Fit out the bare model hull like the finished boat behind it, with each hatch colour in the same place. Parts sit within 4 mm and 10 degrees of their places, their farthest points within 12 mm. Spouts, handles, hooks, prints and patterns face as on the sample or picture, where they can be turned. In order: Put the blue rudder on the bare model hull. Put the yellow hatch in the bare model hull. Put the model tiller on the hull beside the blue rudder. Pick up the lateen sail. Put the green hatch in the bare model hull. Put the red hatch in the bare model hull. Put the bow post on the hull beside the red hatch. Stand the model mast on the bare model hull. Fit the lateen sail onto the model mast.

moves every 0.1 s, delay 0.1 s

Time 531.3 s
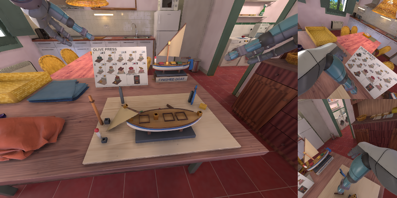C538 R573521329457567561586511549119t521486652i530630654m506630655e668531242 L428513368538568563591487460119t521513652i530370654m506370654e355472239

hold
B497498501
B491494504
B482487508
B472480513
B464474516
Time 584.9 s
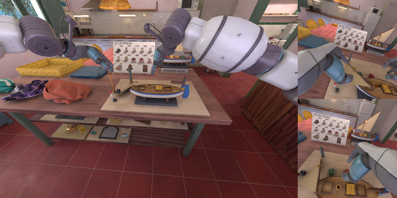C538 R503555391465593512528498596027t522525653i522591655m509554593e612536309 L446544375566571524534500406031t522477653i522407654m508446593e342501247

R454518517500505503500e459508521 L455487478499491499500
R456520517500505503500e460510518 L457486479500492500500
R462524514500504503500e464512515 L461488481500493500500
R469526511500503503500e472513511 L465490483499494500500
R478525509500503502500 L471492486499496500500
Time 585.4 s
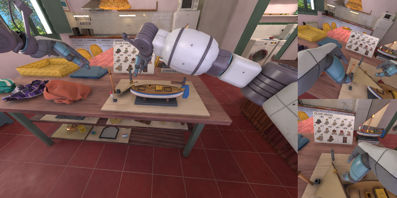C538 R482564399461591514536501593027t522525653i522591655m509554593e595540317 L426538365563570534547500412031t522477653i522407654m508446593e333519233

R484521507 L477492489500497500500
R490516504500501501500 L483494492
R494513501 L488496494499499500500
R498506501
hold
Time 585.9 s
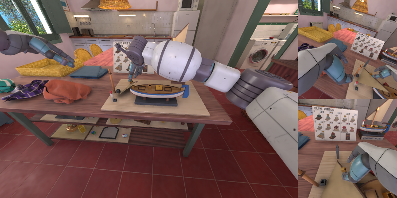C538 R473574401460590514539503592027t522525653i522591655m509554593e588546319 L414534359562570537552499414031t522477653i522407654m508446593e331534226

hold
hold
hold
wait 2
R499505501500501500500t500506500i501497500
R497510501t500507500i501495500
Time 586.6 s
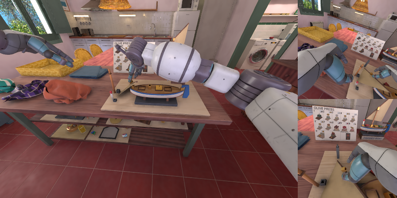C538 R473574401460590515539503592027t522525653i522591655m509554593e588546319 L414534359561570536552499415031t522477653i522407654m508446593e330534226

R495513502500501501500t500507500
R495512502t500505500i500496500e498504500
R496510502t500505500i500496500
R497506502i500496500
R498504501t499504500i500496500
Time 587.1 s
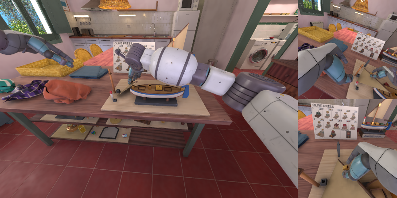C538 R471580402459590515540503592015t522534654i523585655m509554593e586548319 L414534359561570536552499415031t522477653i522407654m508446593e330534226

Rt499505500i500496500
Rt500505500i501496500
Rt500505499i501496500
Rt500505499i501496500
Rt499505500i500496500
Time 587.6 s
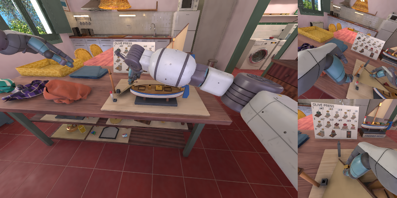C538 R471581403459590515540503592005t522541653i524578655m509554593e585549320 L414534359561570536552499415031t522477653i522407654m508446593e330534226

Rt500503500i500496500
Rt500499500i499500500
R500501500t500505498i501494498m500500499
Rt501511496i502488496m500499496
Rt500507498i501493498
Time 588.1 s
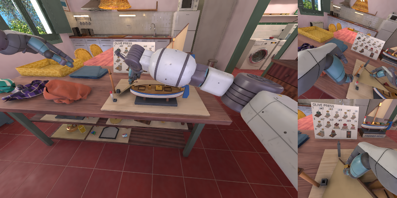C538 R471581403459590515540503592000t522544653i524575654m509554592e585549319 L414534359561570536552499415031t522477653i522407654m508446593e330534226

Rt500507498m500500496
R500497500m500500496
R500492500i501493498m500500496
R500484500501499499500m500500496
R501476499502497498500
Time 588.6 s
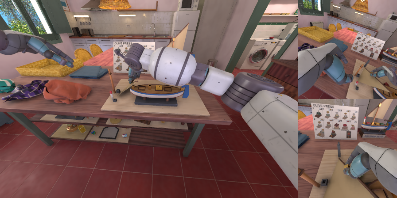C538 R471579403459590515540503592000t521544653i524575654m509554586e585549319 L414534359561570536552499415031t522477653i522407654m508446593e330534226

R503468499502494497500m500500496e505481499
R506462499503490496500e509476498
R510456498504487495500i501492498m500500496e514474496
R516455496504486493500i501493498m500501497e517475494 L500500500
R521456496505485492500e521476492
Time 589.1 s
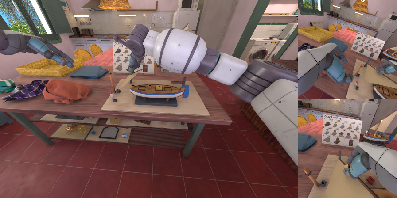C538 R474560402464592515525494597000t521544653i524575654m509554580e589539319 L414534359562570536552499414031t522477653i522407654m508446593e330534226

R523460495505483492500i501493498m500502499e524479490
R526465494505483493500t502510497i502491497e527482488
R528468494505484493500t502512497i502489497
R530473494505484493500t502513496i502487496
R531477493505484493500t501507498i500493498
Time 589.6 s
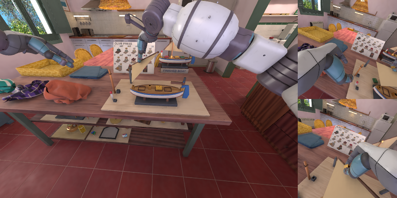C538 R490540399474595515490482598000t521545653i524574654m509556579e604527312 L414534359562570536552499414031t522477653i522407654m508446593e330534226

R532480493505484492500i501493498
R533483493505484492500t502509497i502491497
R533485493505483493500t502512496i502489496e528496483
R534488492504483493500t502514496i501487496
R535490492504484492500t502515495i502486495
